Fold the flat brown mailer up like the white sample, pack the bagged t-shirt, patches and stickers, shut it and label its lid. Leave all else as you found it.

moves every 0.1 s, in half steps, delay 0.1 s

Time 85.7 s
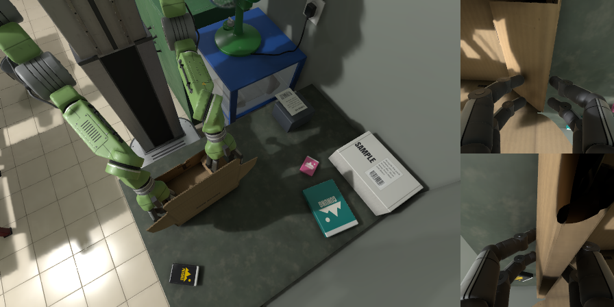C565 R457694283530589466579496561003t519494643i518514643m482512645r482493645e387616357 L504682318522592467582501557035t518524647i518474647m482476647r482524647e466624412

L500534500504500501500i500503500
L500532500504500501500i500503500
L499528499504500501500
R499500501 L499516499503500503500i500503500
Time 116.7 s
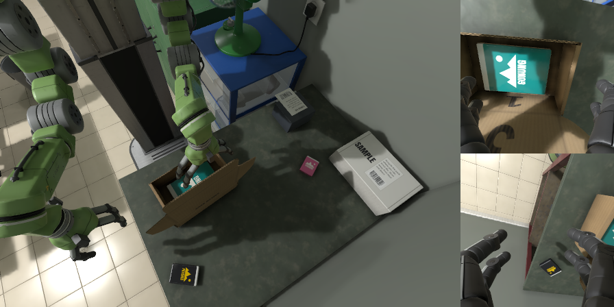C565 R422663262511599496563496578085t519450647i518551647m482550647r482450646e391630331 L489669319503600495578501563126t518586639i518412638m482413639r482587639e470633392

R568516438497456508500e527482459 L576494571501492499500t500491505i500512507m500512506r500488506e510510530
R579514449496464504500e526486475 L579494568501492499500t500491503i500513505m500513504r500487504e511504523
R588512461497472503500 L583494561503490500500t500492502i500513503m500513502r500487502
R595510468499478501500 L589494553503490500500t500494501i500511501m500511501r500489501
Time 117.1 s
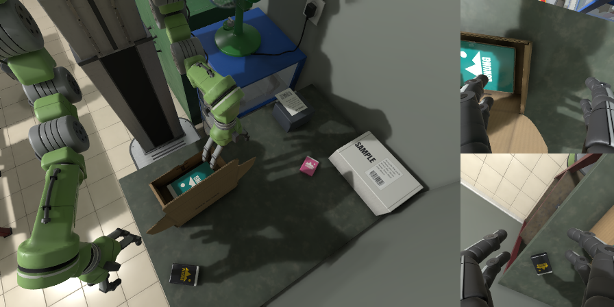C565 R436668248507600498534499594085t519450647i518551647m482550647r482450646e401626317 L506667333503600495574501567126t518574646i518425646m482427646r482573646e472635400

R598510473497482497500 L595496538501492499500i500512500m500511500r500489500
R596512478497486497500 L597498527501492499500t500496500i500505500m500504500r500495500
R595510479497486497500 L598498519501490499500t500492500i500504500m500504500r500496500
R596508480497486497500 L599498512499490499500t500491500i500501500m500500499r500499500
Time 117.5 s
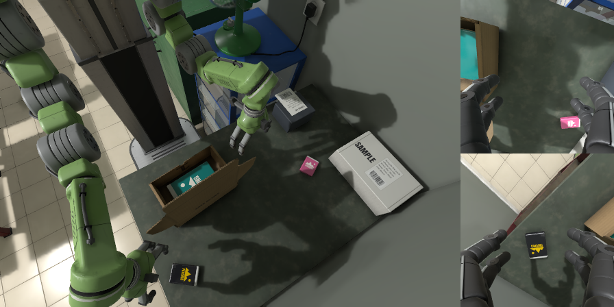C565 R457671241506600500520499598085t519450647i518551647m482550647r482450646e414620307 L526667341503600496569501572113t518568647i518439647m482440647r482560647e478634398

R575506485497490497500 L599500503499492499500t500493502i500517501m500516501r500484501
R535500493e523490489 L600500496500492497500t500501500i500501500m500501500r500498500e564476468
R508498500497498497500 L600502488500492497500t500498499i500500499m500499500e564464468
Re500502500 L595504479500492497500i500494499e571476461
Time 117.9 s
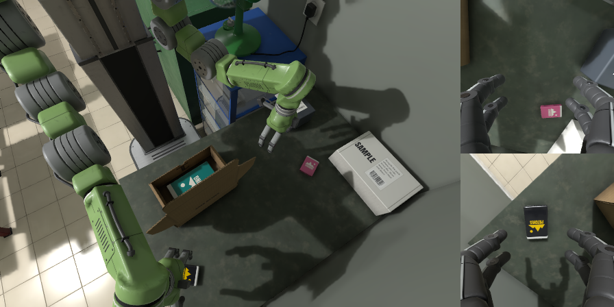C565 R472672238507600500513499599085t519450647i518551647m482550647r482450646e423613302 L548667342502600497564501576096t518560648i518448648m482448647r482551647e491631392

L592508468499490496500
R496500501 L591512458499490496500
L588514449499492496500
L585514447499492496500r500501500
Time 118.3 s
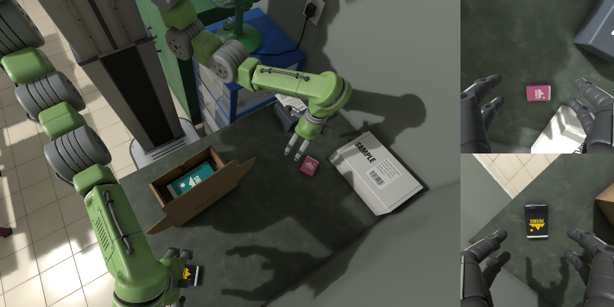C565 R472672238508600499513500599085t519450647i518551647m482550647r482450646e423613302 L569670336503600497559501581099t518558646i518442647m482442647r482557647e507626383

L562510458499494496500
L528502480
L503498494497498497500
hold
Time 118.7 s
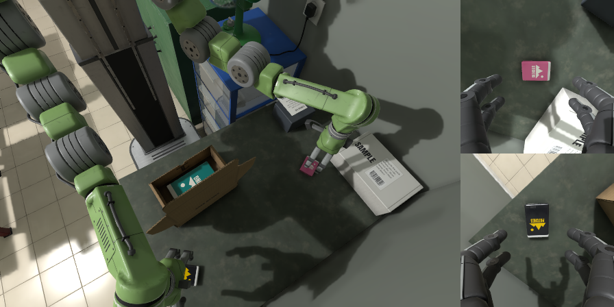C565 R472672237508600499513500599085t519450647i518551647m482550647r482450646e423614302 L582673328503600498556500583099t518557646i518442647m482442647r482558647e518620375

hold
hold
hold
R496500501 L496498496
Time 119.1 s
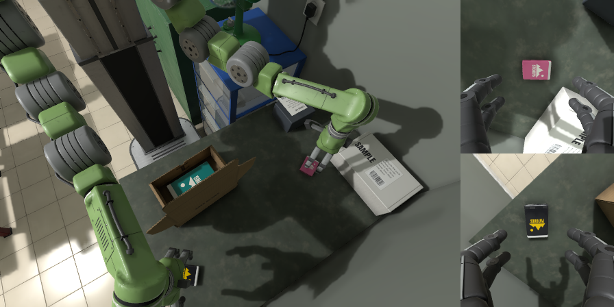C565 R472672238508600499513500599085t519450647i518551647m482550647r482450646e423613302 L582672328504600497555501583099t518557646i518442647m482442647r482558647e518621376

R494498503
hold
L496498501
hold
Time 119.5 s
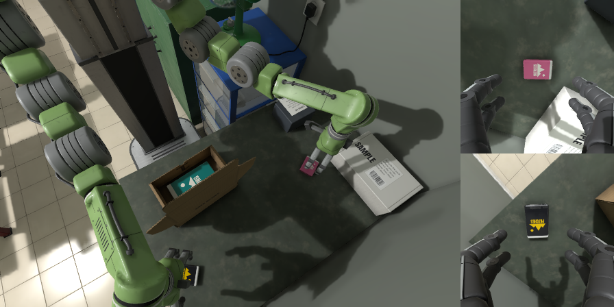C565 R472672238508600499513500599085t519450647i518551647m482550647r482450646e423614302 L582672327504600497555500583099t518557646i518442647m482442647r482558647e518621375

R497502503
R497524503500498500500
R496548501500494500500
R496558501500494500500
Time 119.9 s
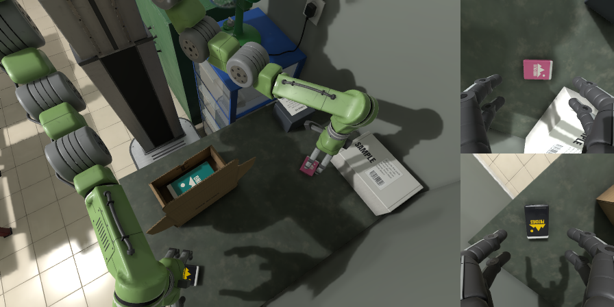C565 R472674238508600499512500599085t519450647i518551647m482550647r482450646e423614302 L582672327504600497555501583099t518557646i518442647m482442647r482558647e518621375

R496556501
R496552501499498499500
R496548501499498499500
R496544504
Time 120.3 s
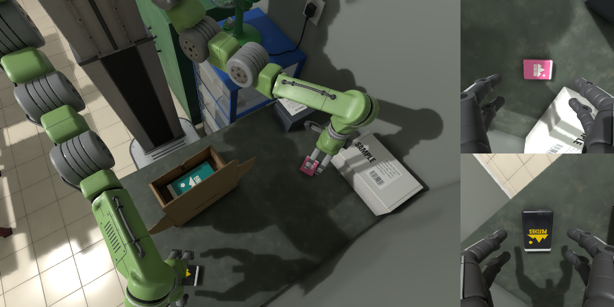C565 R472687237508600500509500600085t519450647i518551647m482550647r482450646e423618302 L582672327504600497555500583099t518557646i518442647m482442647r482558647e518621375

R496540504
R496526504
R497508503
hold
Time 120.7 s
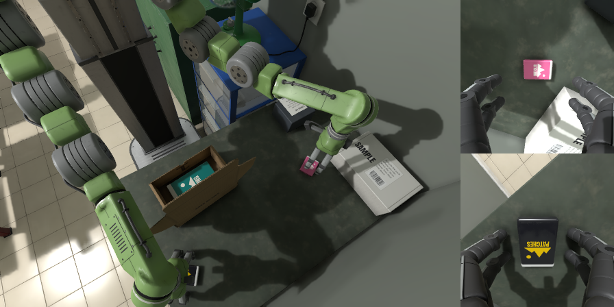C565 R472695237508600500508500600085t519450647i518551647m482550647r482450646e423619301 L582672327504600497555501583099t518557646i518442647m482442647r482558647e518621375

hold
Rt500505500i500495500m500496500r500506500
Rt500510500i500489500m500490500r500511500
Rt500511500i500487500m500489500r500513500
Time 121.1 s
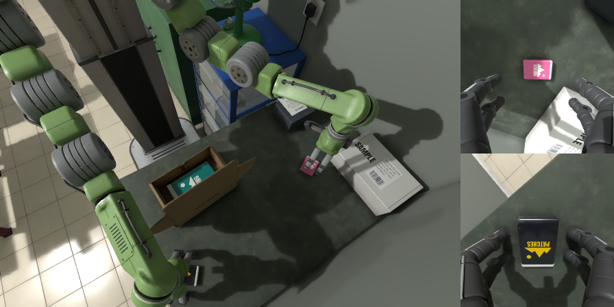C565 R472695237508600500508500600082t519452647i518550646m482549647r482452646e423619301 L582672327504600497555501583099t518557646i518442647m482442647r482558647e518621375

Ri500487500m500489499r500512500
Rt500506499i500488500m500488499r500512500
Rt500507500i500488500m500489500r500505500
Rt500511500m500495500r500505500
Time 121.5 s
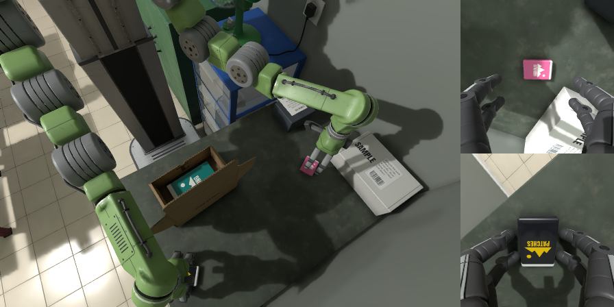C565 R472695237508600499508500600060t519462646i518538646m482535646r482466646e423619301 L582672327504600497555501583099t518557646i518442647m482442647r482558647e518621375

Rt500505500i500495500m500501500r500499500
Rt499500500i500499500m500498500r500502500
Rt500503499i500493499m500491499r500507499
Rt500507499i500488498m500486498r500512498
Rm500488498
Rt500507499
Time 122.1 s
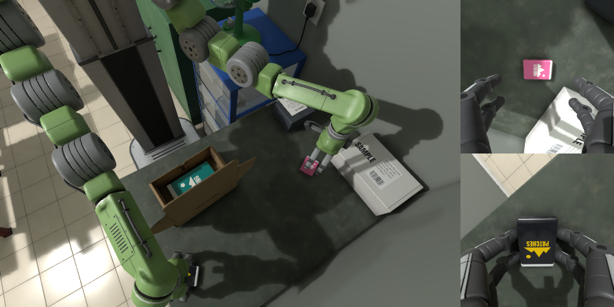C565 R472695237508600499508500600051t519467647i518534646m482533647r482466647e423619301 L582672327504600497555501583099t518557646i518442647m482442647r482558647e518621375

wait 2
R496468504
R497434503
R496416501
R494416503
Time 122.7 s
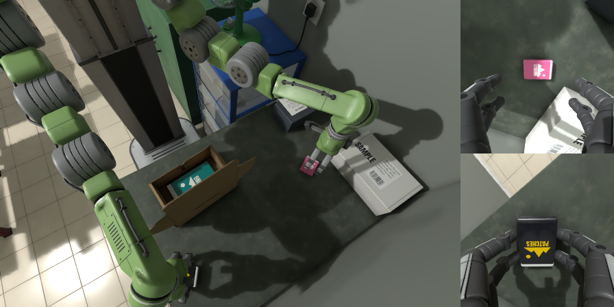C565 R472689237508600499508500600051t519467647i518533646m482533647r482466647e423619302 L582672327504600497555500583099t518557646i518442647m482442647r482558647e518621375

R489418506e497480500
R477422508501502501500e493488501
R445446515501508501500
R415470522501512501500
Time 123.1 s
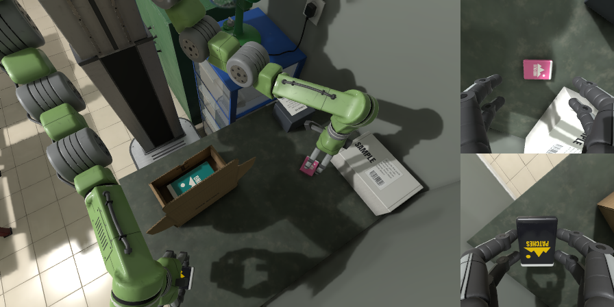C565 R470672238508600499509500600051t519467647i518533646m482533647r482466647e421616303 L582672327504600497555501583099t518557646i518442647m482442647r482558647e518620375

R397488527501514501500
R392492528501514501500
R394496532503514503500
R398496536503516503500
